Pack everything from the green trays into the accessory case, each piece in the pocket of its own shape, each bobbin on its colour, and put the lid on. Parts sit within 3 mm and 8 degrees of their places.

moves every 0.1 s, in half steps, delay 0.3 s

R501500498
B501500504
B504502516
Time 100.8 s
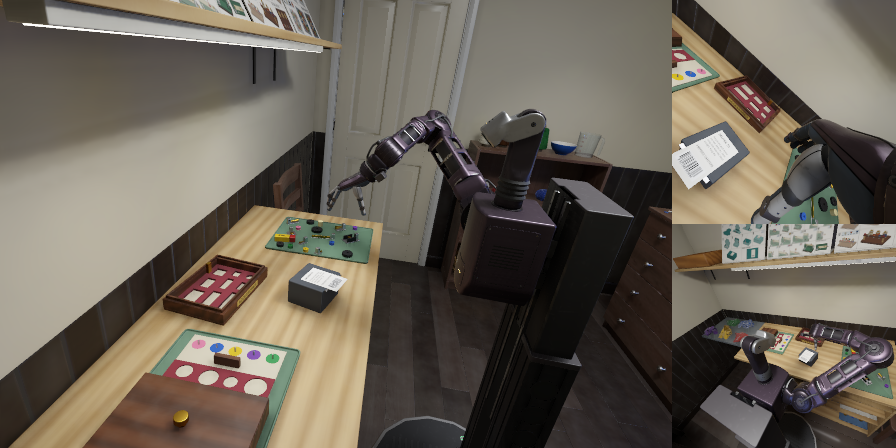C524 R516606503500600500402500521081t513490603i518589604m503590605r489590602l476588586e580551551

B508503532
R496500494 B511505547
B514506559
B516507569
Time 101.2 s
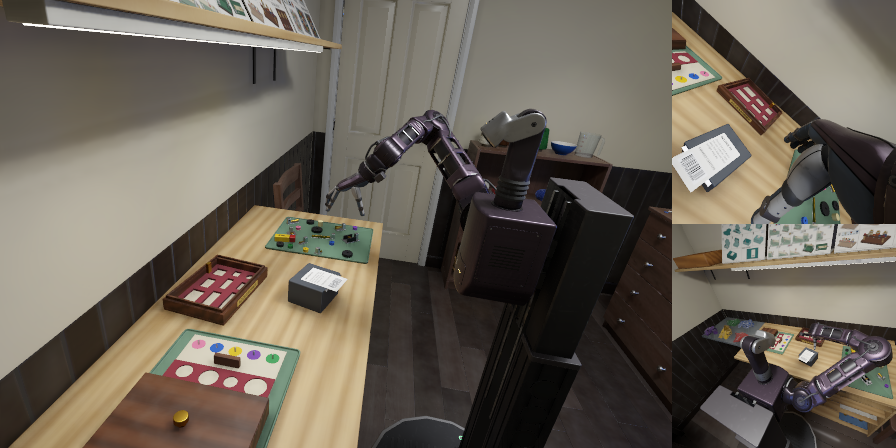C524 R514606500500600500402500518081t513490603i518589604m503590605r489590602l476588586e578551551

B517508572
B516508572
B516507568
B514506561
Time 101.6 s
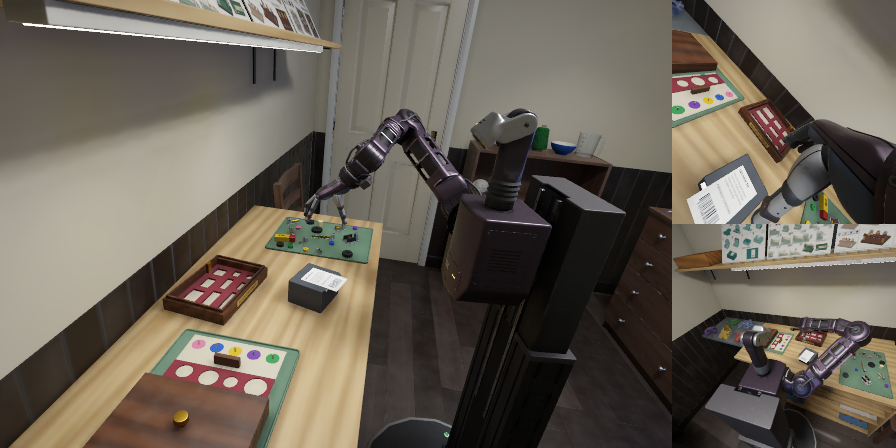C524 R500606479500600500400500500081t513490603i518589604m503590605r489590602l476588586e556551541

B512505549
B508504535
B504502518
hold
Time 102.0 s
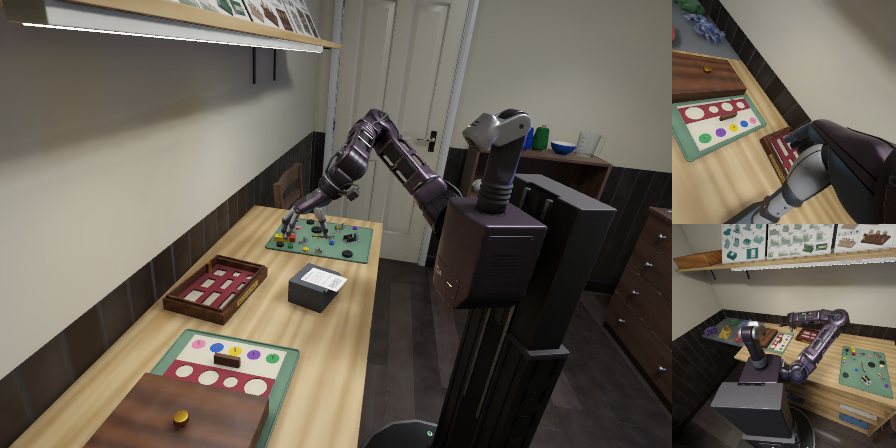C524 R490606454500600500402500481081t513490603i518589604m503590605r489590602l476588586e532551526

hold
hold
hold
hold
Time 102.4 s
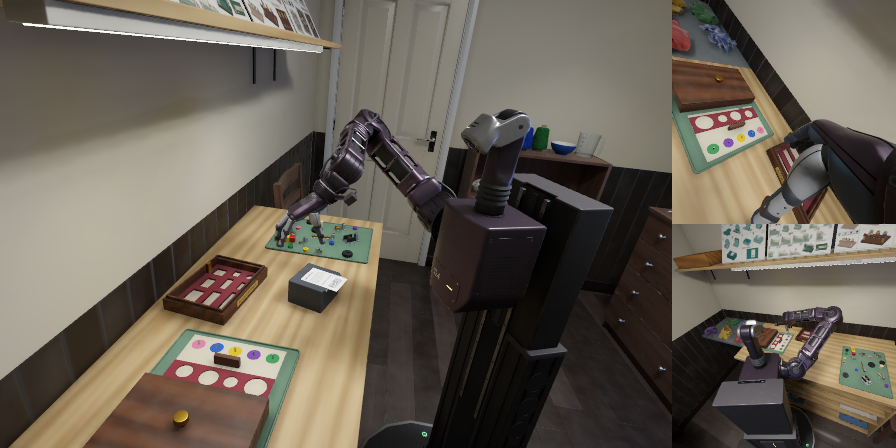C524 R488606448500600500403500477081t513490603i518589604m503590605r489590602l476588586e525551519

hold
hold
hold
Ri499500500m500493500r500498500
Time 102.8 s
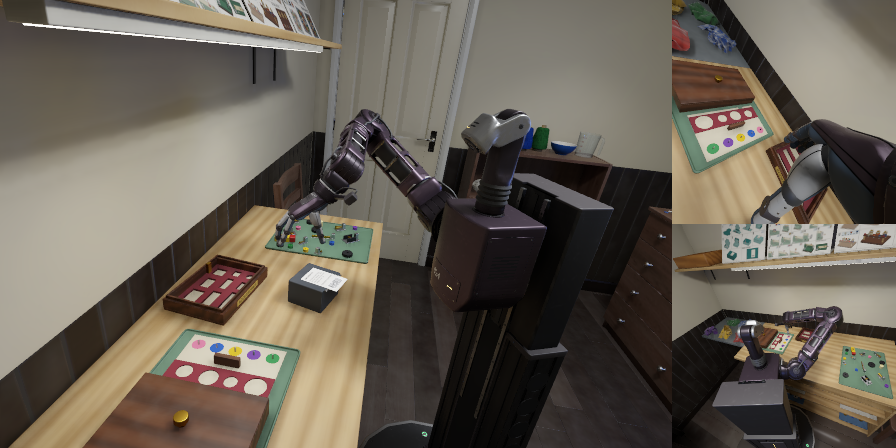C524 R488606448500600500403500477081t513490603i518589604m503590605r489590602l476588586e525551519

Ri497500500m500474495r500479500l501492504
Ri496500500m501455478r501453487l503466504
Ri496500500m502456461r502449465l506447486
Rm501473463r502466454l505455465
Rm500491478r501489468l503477463
Rm501498492r501499485l500497477
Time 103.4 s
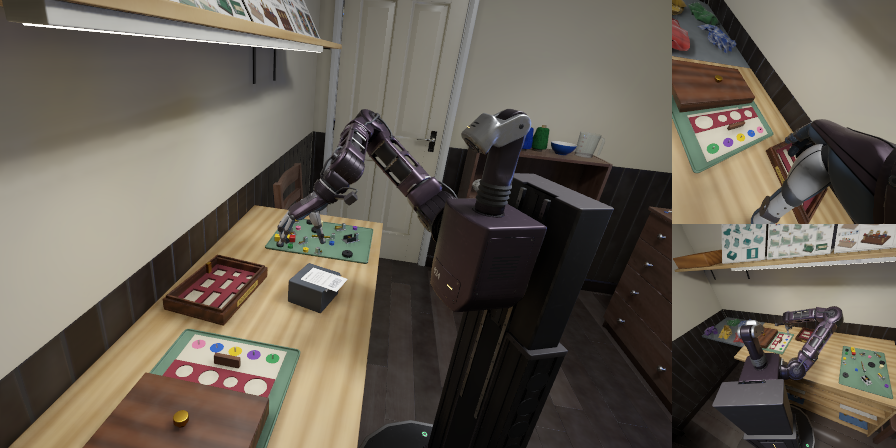C524 R488606448500600500403500477074t513490603i515589604m504563600r490568602l477577591e525551519

Rr500500496l500500493
R499502502t500506501i500493501l500501496
R491508520500504500500t500511501i500488501r500500499
R479516544500508500500t500515501i500488501
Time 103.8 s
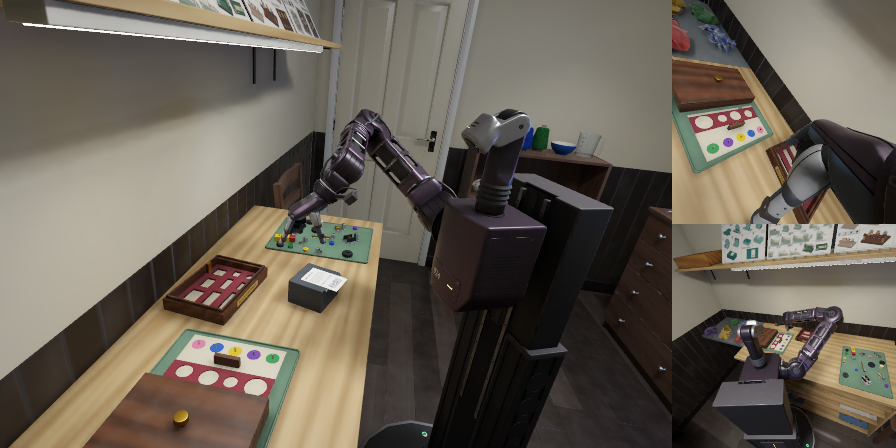C524 R488606448500600500403500477060t513489603i513588604m505537564r491534558l482532554e525551519

R465526573500514500500t500513500i500493499
R457534591500518500500t500512500i500493499
R453536600500520500500t500513500i500491500e526552561
R455536603502520501500t500513500i500489500e529552558
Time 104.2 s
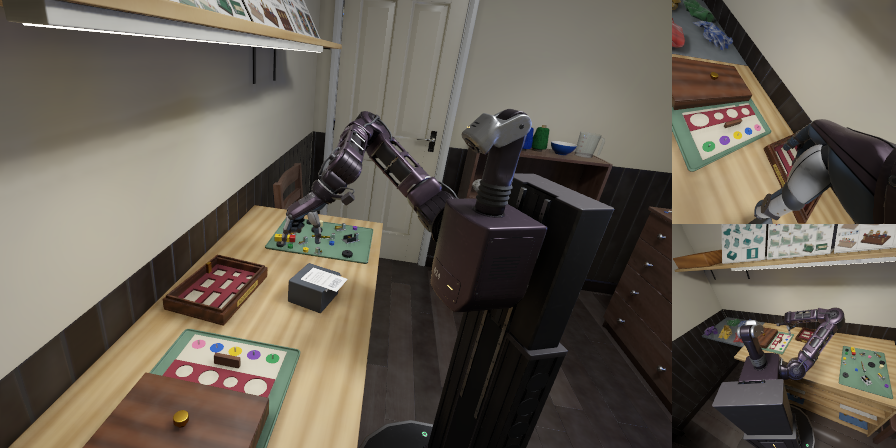C524 R486608452500600500402500479044t513500605i513576606m506536563r492534556l482533551e526553523

R457536602502520501500t500510500i500488500
R462540605502522501500t500502500i500497500e530570555
R466542607502524501500t500510498i501487497m500500498r500500499l501500499
R474542607502524501500t500503500i500496500m499500500l501500500
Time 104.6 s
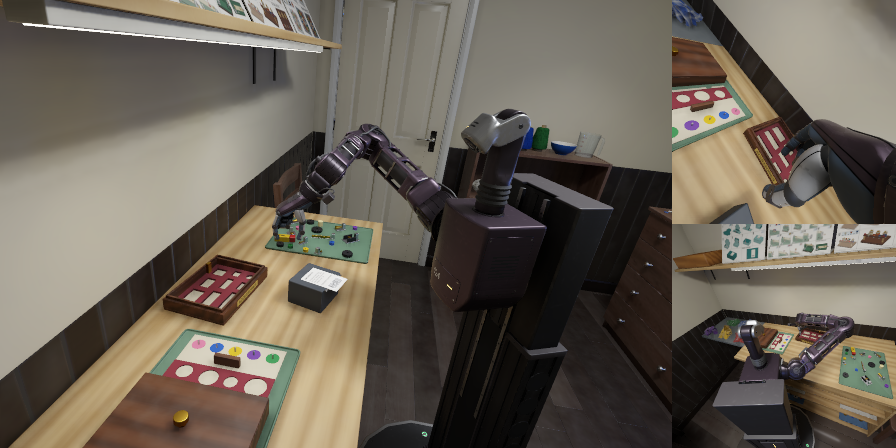C524 R477615471500600499400500491024t513515605i513566606m506536563r492534556l482533550e530564534

R482542608502524501500t501513497i502485496m500500499r500500499l500500499e539572541
R491544609502524501500t503526490i504474489m500500498r500500498l500500498
R501546608502522501500t500498501i499503501m500500501r500500501l500499500
R515546606499520502500t499490503r500500501l500500501
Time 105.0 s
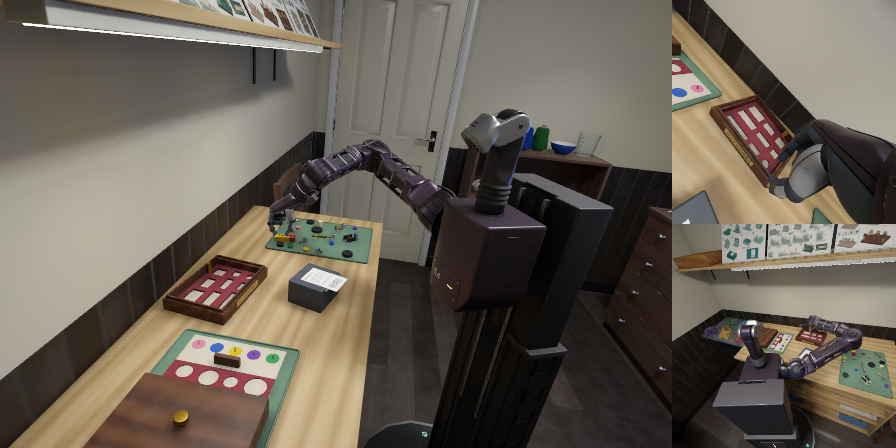C524 R470623493501600500400501507009t513523604i513554604m505536562r492534555l482533550e537577544

R530546603499520502500
R542544599502520501500e578562526
R557544593503520499500e585554523
R567544588502520501500e594542517
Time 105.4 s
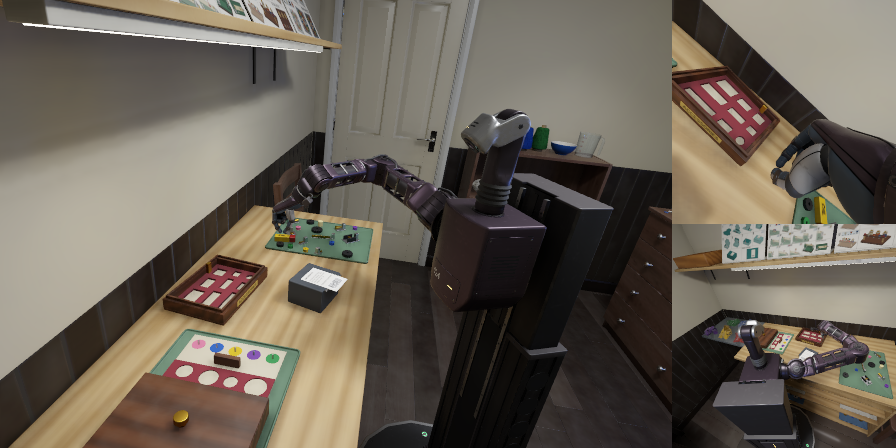C524 R470632514500600499402501522002t513528603i514550604m505536562r492534555l482532550e547590551

R573544584502520501500e597536512
R574544582502520501500e594534504
R570550579501520498500e587534498
R562552567501520498500
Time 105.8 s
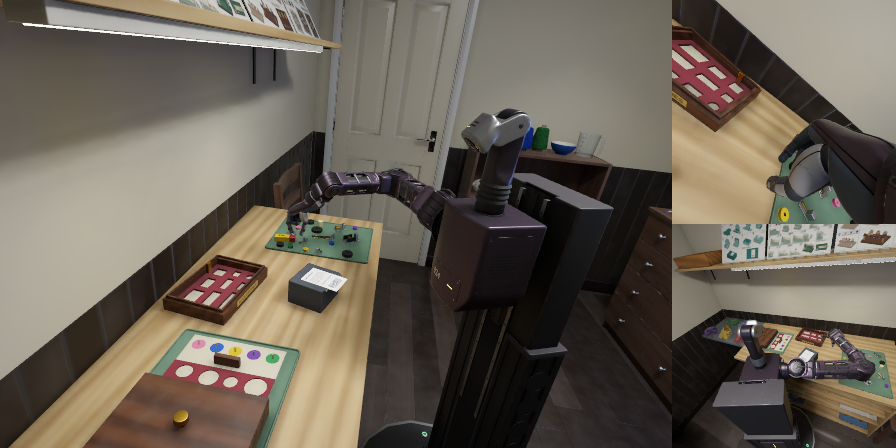C524 R480641534500600500406500535011t513522605i513556606m505536563r492534555l482533550e564601556

R542546546500516500500
R523538525
R509526510500504500500
R502514501
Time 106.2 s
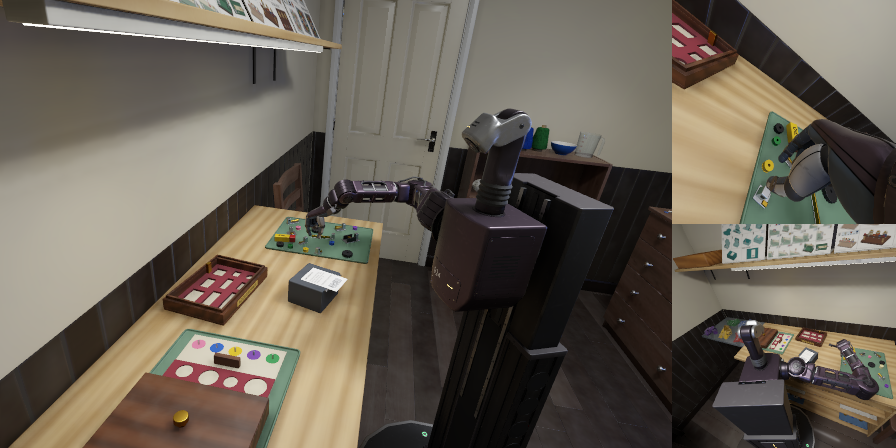C524 R494651549500600500412500547011t513522605i513556606m505536563r492534555l482533550e581608556

R499506497
hold
hold
hold
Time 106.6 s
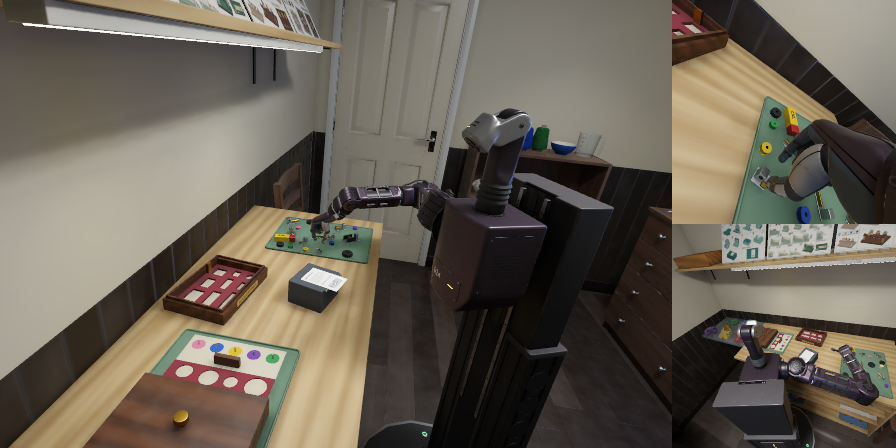C524 R498657553500600500414500551011t513522605i513556606m505536563r492534555l482533550e584609555

hold
hold
R499498496
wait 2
R499500497
hold
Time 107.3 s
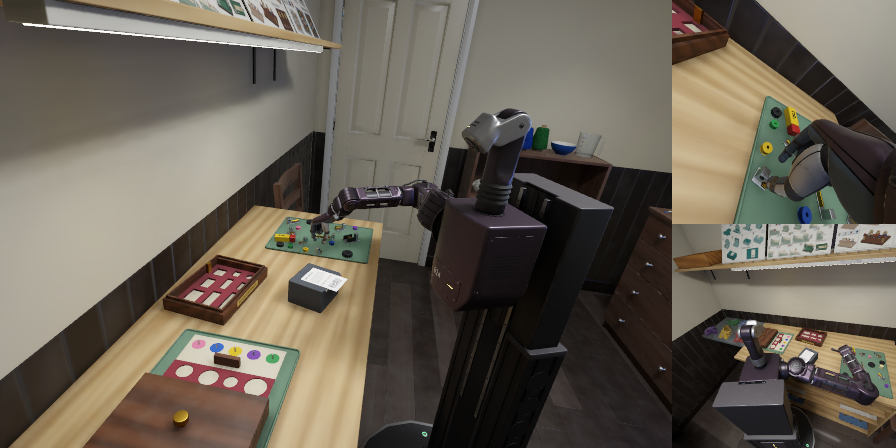C524 R497657553500600500414500551011t513522605i513556606m505536563r492534555l482533550e584609555

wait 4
R497516497
R496534499t500502500i500498500
R496544499501498498500t500507499i500494499m500500499r500500499l500500499
R499540497t500502500i500499500r499500500l501500500e494506500
R501524498t500501500i500499500r499500500
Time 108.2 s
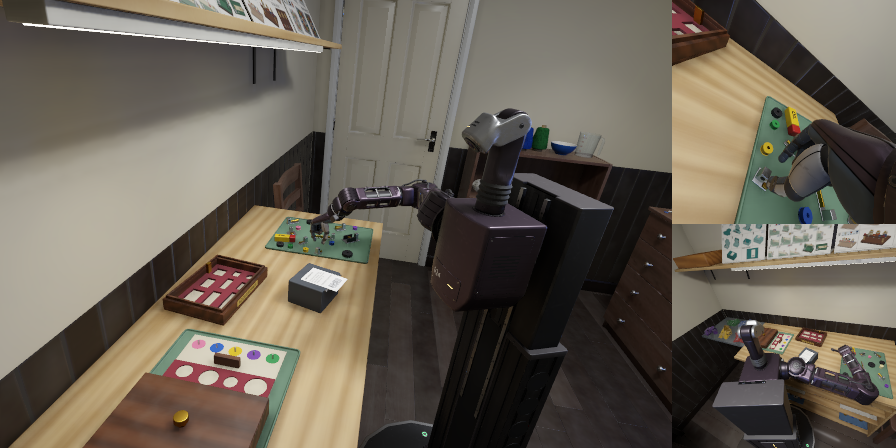C524 R497658553500600500414500551011t513522605i513556606m505536563r492534555l482533550e584609555

Ri500501500r500500501
R501500498
Rt500505500i501495500
Ri500496500
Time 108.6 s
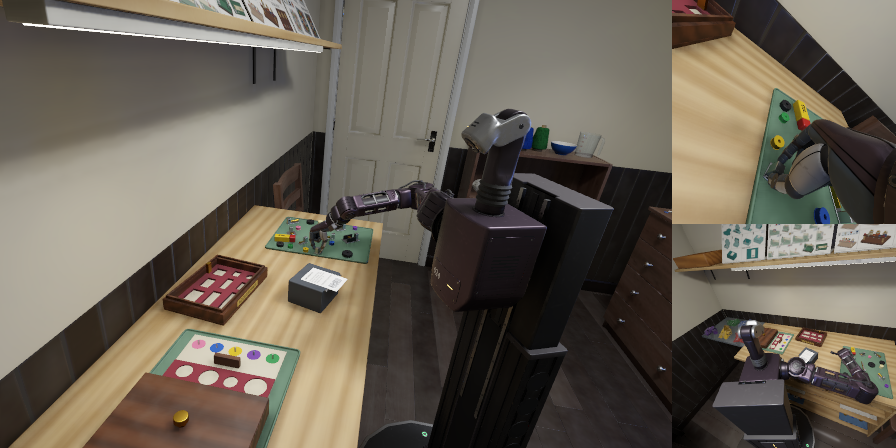C524 R497665553501600500413501550007t513525604i513553605m505536562r491534555l482533550e582609555

Rt500505500i500495500
Rt500502499i500498499
Rt500506498i501493498r500500499l500500499
Rt501511496i502489496m500500497r500500497l500500498
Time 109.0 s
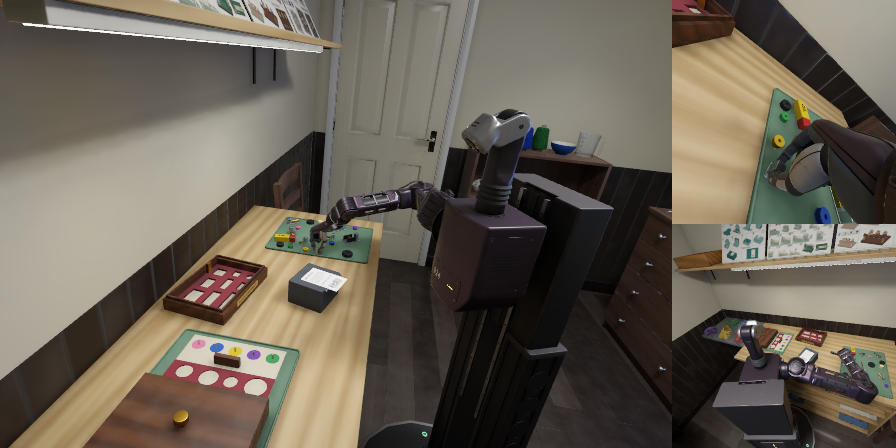C524 R497665553501600500413501550003t513528605i513551606m505536562r492534556l483533550e582609555

R499496497t501513496i502488496
R499478497502500501500l501500498
R496456494503498503500m500500497r500500498l501500498
R482432483505496504500r500500498
R466424469507494504500m500500497r500500498l500500498
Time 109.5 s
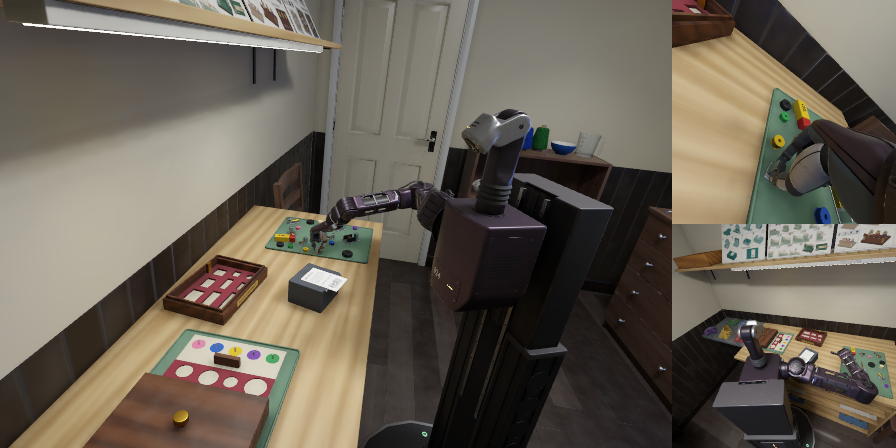C524 R497665553501600500414501550002t513529604i513550605m505536560r492534554l482533549e582609555

R443436449507492504500e439480505
R425460434509490505500m500500497r500500498l500500498e415474503
R414480429509490505500
R412492428509492505500
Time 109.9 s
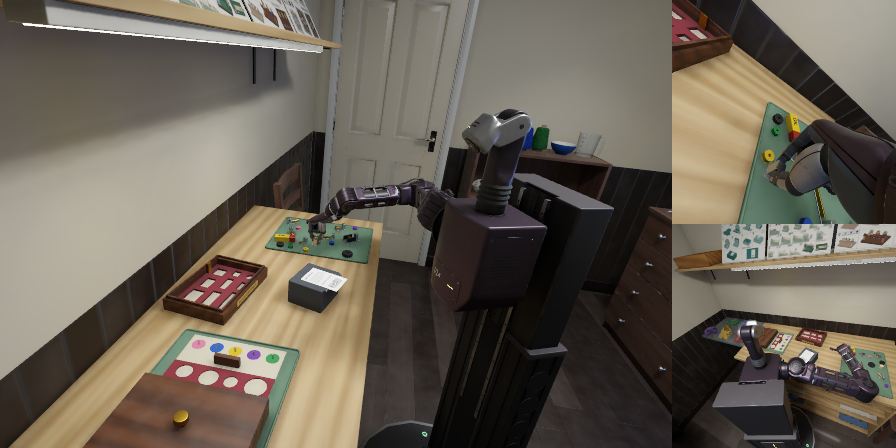C524 R494654550498600503412497548002t513529604i513550605m505536557r492534552l483533547e580607556

R415498427507492504500m500501498r500501498l500501498
R416500425507492504500
R414500424507492504500
R414498424507494504500
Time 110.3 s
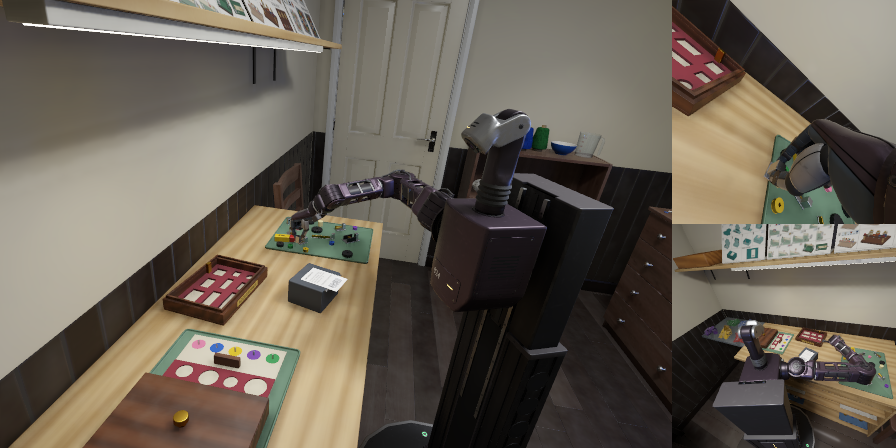C524 R478649538495600508410492542002t513529604i513550605m505537554r492533550l482533545e562600555

R415498427506494506500r499501499l500501500
R415500427506492506500
R417504427508490507500
R419512428509490505500
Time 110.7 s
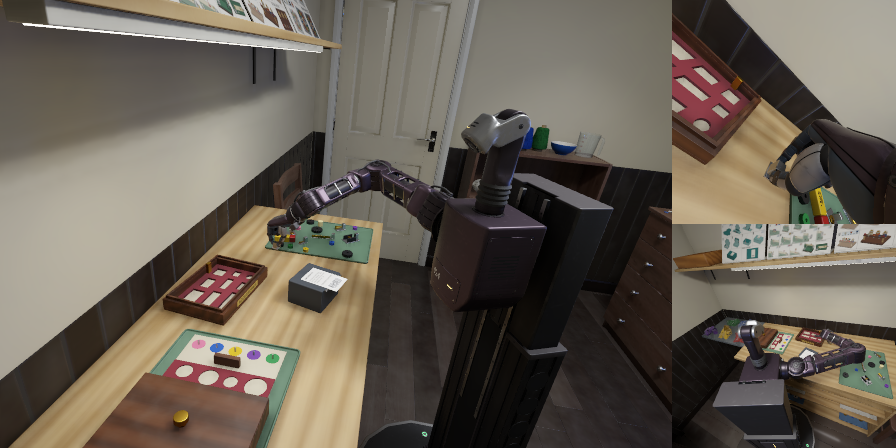C524 R460649523492599513408488537002t513529604i513550605m505538553r492534548l482534543e540592548

R429530436508492507500
R441546448506492506500e442518436
R466548469505494504500e464516456
R487540489
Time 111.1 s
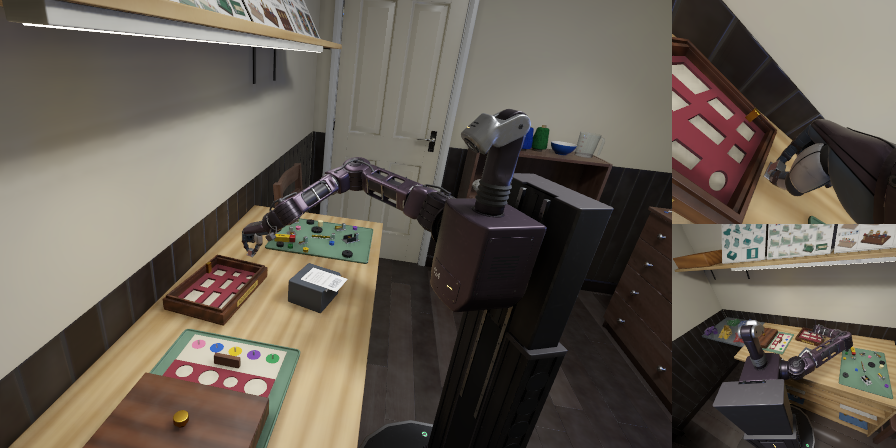C524 R443650509488598517407483531002t513529604i513550605m505538553r491535547l482535543e522589535

R500526500501500503500
R504512501
R503504499
R503502499
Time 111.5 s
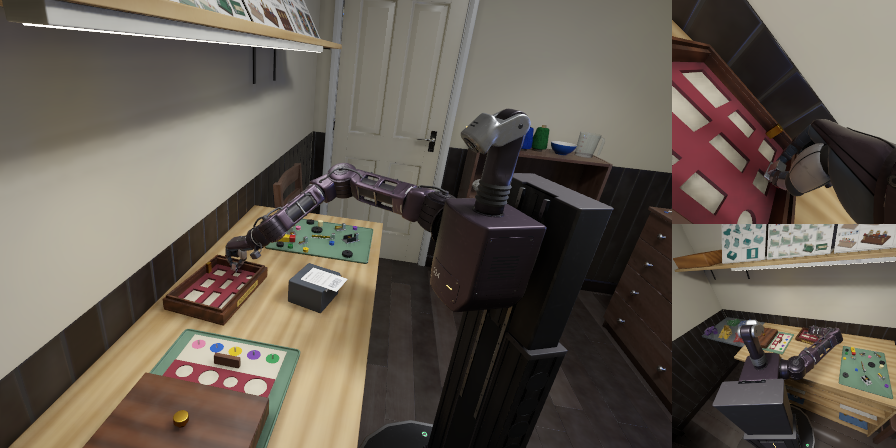C524 R435659502485597520406480527002t512529604i513550605m505538553r491535547l482535543e513592525

R503500499
hold
R503500499
hold
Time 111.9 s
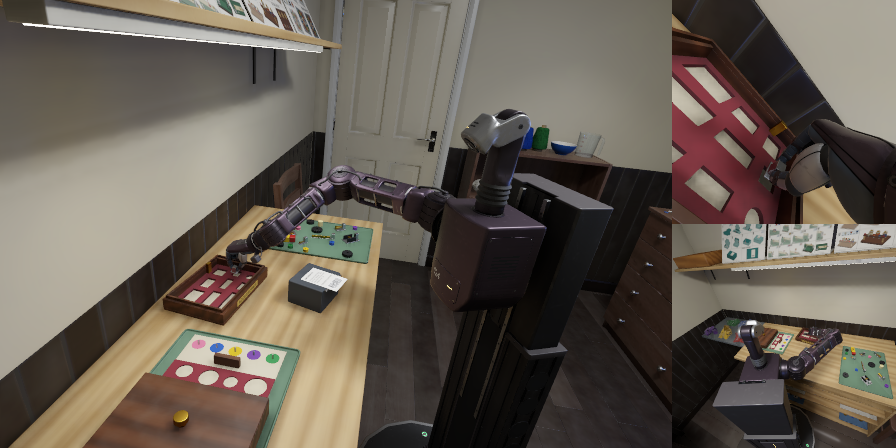C524 R435661503484597520406479527002t512529604i513550605m505538553r491535547l482535543e513593525

hold
hold
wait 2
R504496501
hold
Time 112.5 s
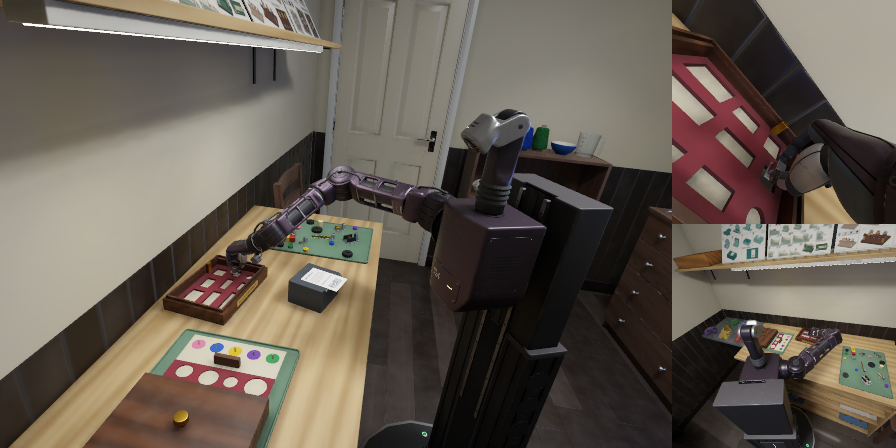C524 R435661503484597520406479527002t512529604i513550605m505538553r491535547l482535543e513594525

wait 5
R505502497
R508506496
R506508496
R503506497
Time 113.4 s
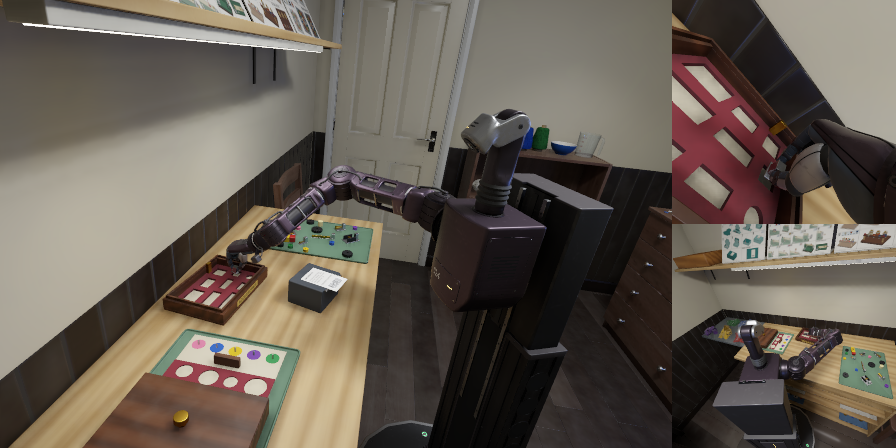C524 R435661503484597520406479527002t512529604i513550605m505538553r491535547l482535543e513593525

R502502494
R504500493
R504500493
R504500495501500498500
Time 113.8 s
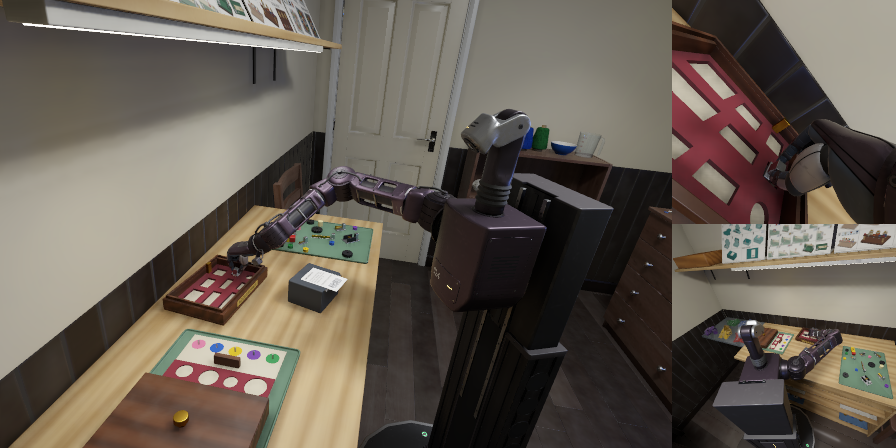C524 R436663503484597520406479527002t512529604i513550605m505538553r491535547l482535543e513594525

R501502498494500494500
R499502502485500489500
R500504506480502485500
R497504508480500485500
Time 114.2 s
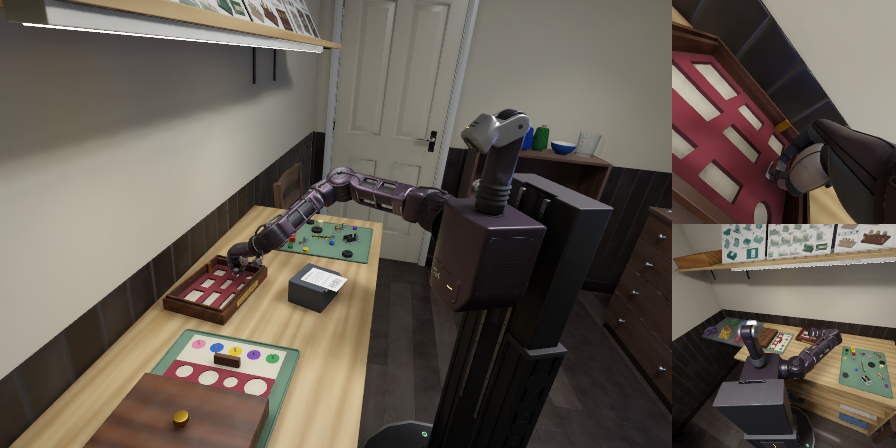C524 R436663502485597520406480527002t512529604i513550605m505538553r491535547l482535543e513594524

R497504508481500487500
R498502506482500490500
R501500504487500494500
hold
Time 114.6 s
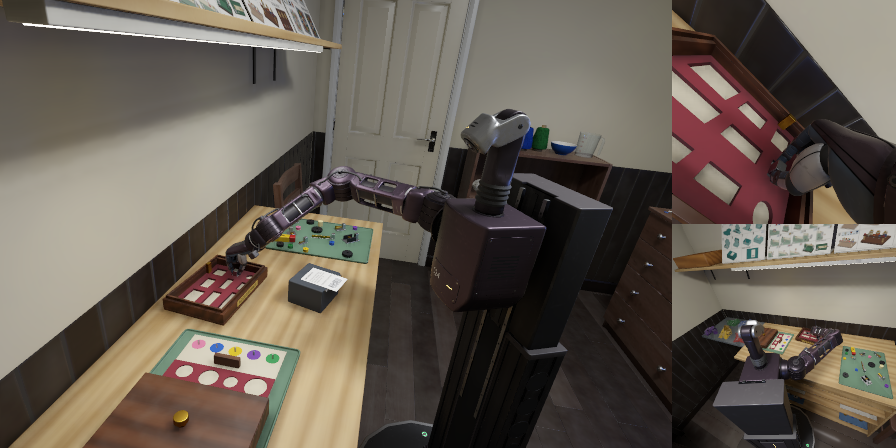C524 R435664503495600507405493529002t512529604i513550605m505538553r491535547l482535543e513594525

Rt503511496r500501499
hold
hold
hold
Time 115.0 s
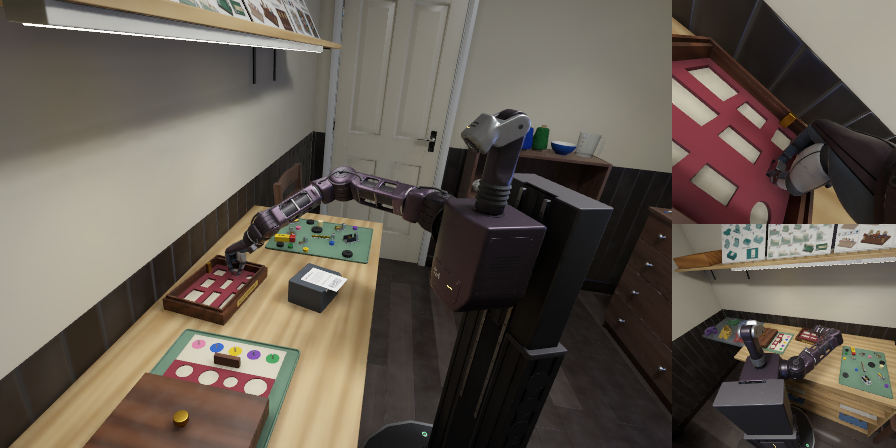C524 R435664503498600500404498530002t512529604i513550605m505538553r491535547l482535543e514594526

hold
R503502499
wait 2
Rt501508498i501491497
Rt500503499i500497499
Rt500499500i500501500
Rt500497500i500503500
Rt500496500i500503500
Rt500497500
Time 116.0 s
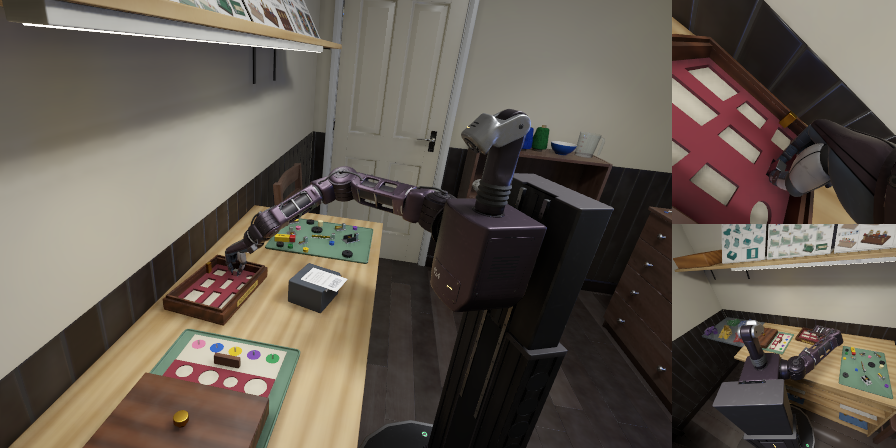C524 R435665503498600500404498530002t513529604i513550605m505538553r491536547l482535543e514595526

hold
Ri500501500
R503494499
R504474501500502500500
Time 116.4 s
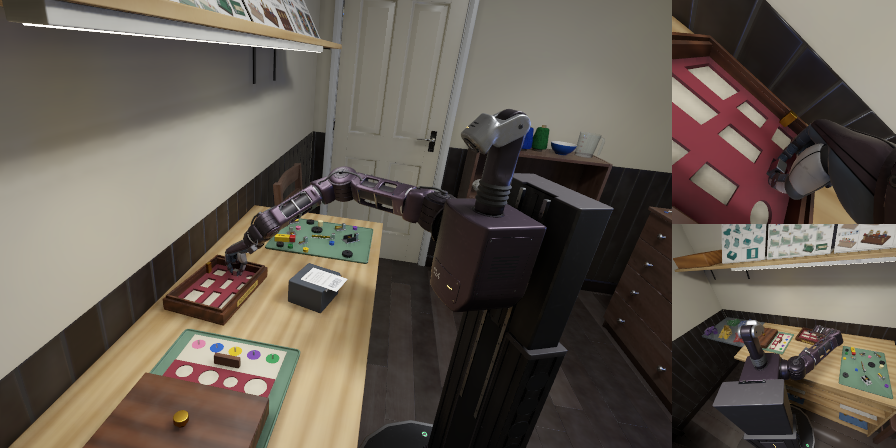C524 R435665503498600500405498530007t513526604i513553605m505538553r491536547l482535543e514595526

R509452510500506500500t500498500i499503500m500500502r500500501l500500501
R526440534500512500500m500500505r500497503l500499503e530472536
R546442562500518500500t500498500i500502500m500499503r500498505e546470551
R562460584501520498500m500499506r500499503l501498504
R570480593501520498500t500499500m500500503r500500502l500500503
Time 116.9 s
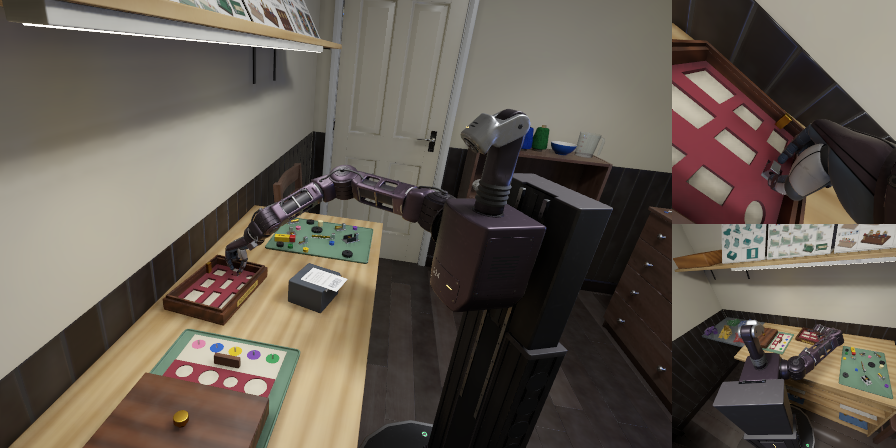C524 R436661504498600500405498531009t513525604i513555605m505537553r491536547l482535543e515593527

R570492598501518498500m500501503r500500502
R570496598500518500500m500500502l500500501
R572498598501518498500m500500502r500500502l501500501
R572500598501518498500r500500502
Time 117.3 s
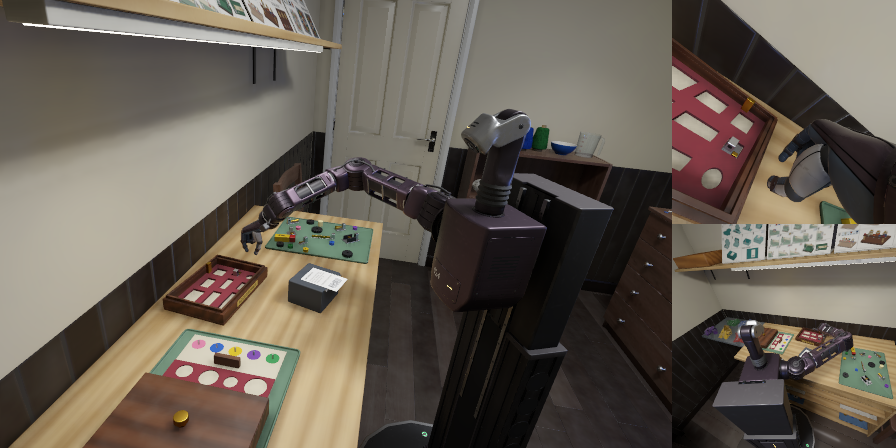C524 R446653519499600500410499543011t513523604i513557605m506536559r491534551l482533547e526589539

R571500596501518498500m500500502
R570500598500518500500r500500502l500500501
R570498598500518500500
R568500597501518498500l500499501
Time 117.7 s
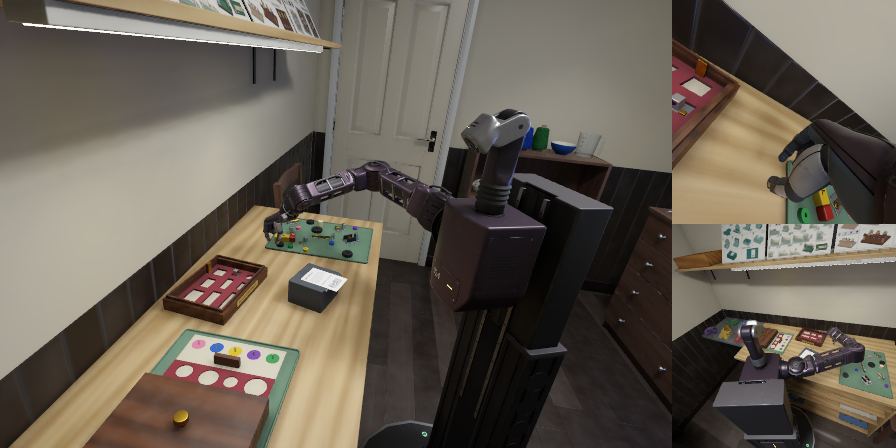C524 R460652539499600500416499554012t512522604i513557605m506537561r491534554l482533549e543593550

R567504595501520498500e570526513
R563510587501520498500
R548518563500514500500
R529522539500508500500
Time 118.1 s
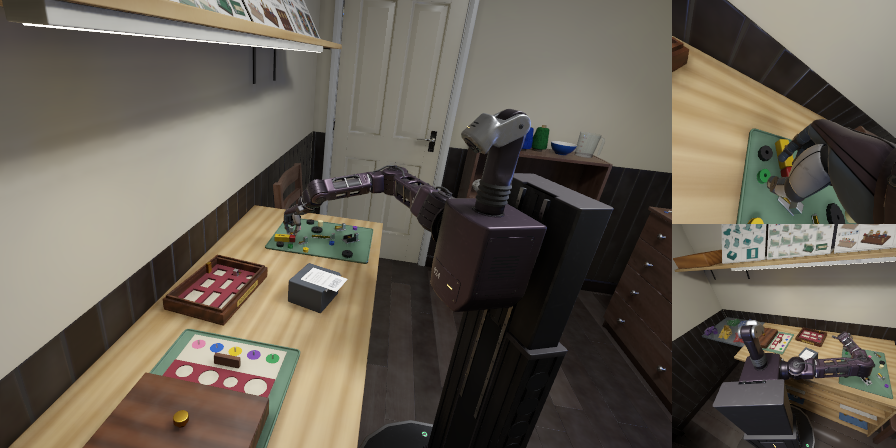C524 R474652558499600500423500563012t512522604i513557605m506536562r491534555l482533550e559598555

R513518517
R503510503
R501504498
R499502497
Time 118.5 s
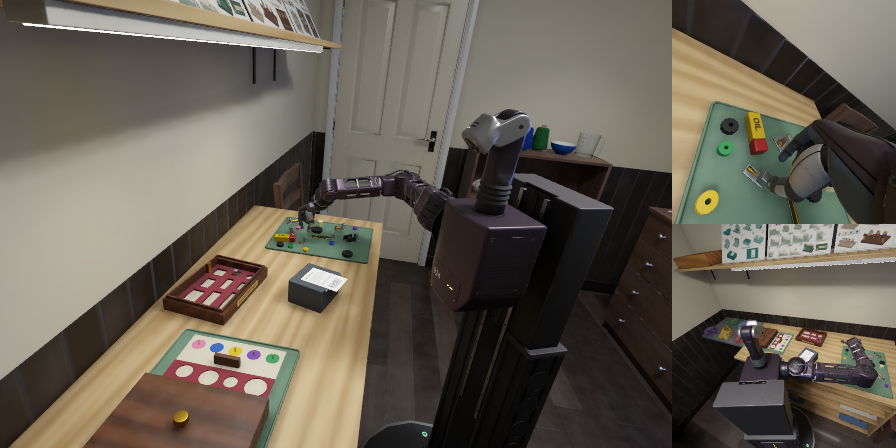C524 R484655572500600500430500571012t512522604i513557605m506536562r491534556l482533550e569602556

hold
hold
hold
hold
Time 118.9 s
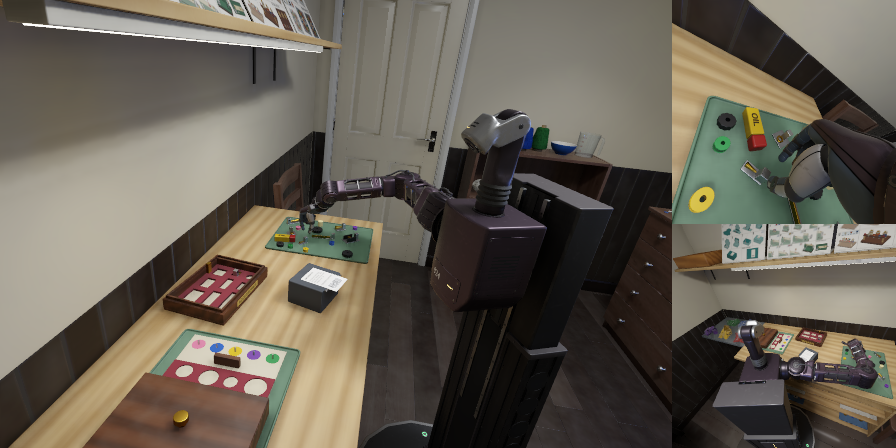C524 R485657573500600500430500571012t512522604i513557605m506536562r491534556l482533550e569602556

hold
R497498497
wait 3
R501516496
R499534496t500501500i500499500
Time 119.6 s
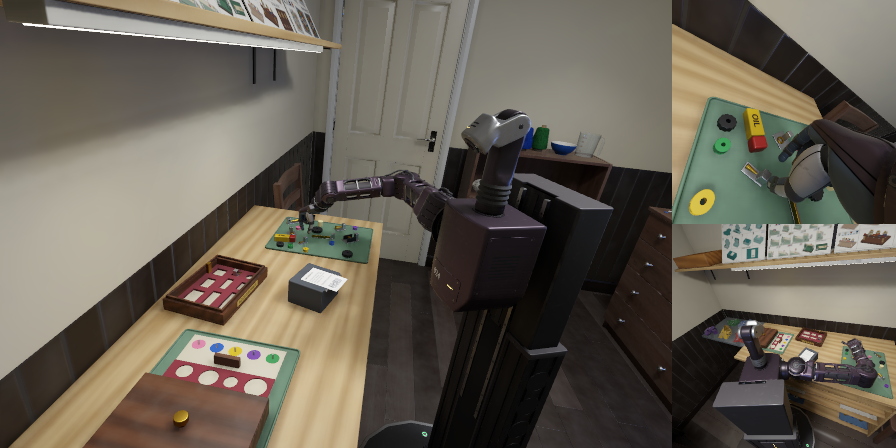C524 R484657573500600500430500571012t512522604i513557605m506536562r491534556l482533550e568601556

R499542497t500504499i500495499m500500499r500500499l500500499
R499538497t500502500i500497500m499500500r501500500l501500500
R501524498t500503499i500496499r500500499
Rt500500501i500500501r500500501
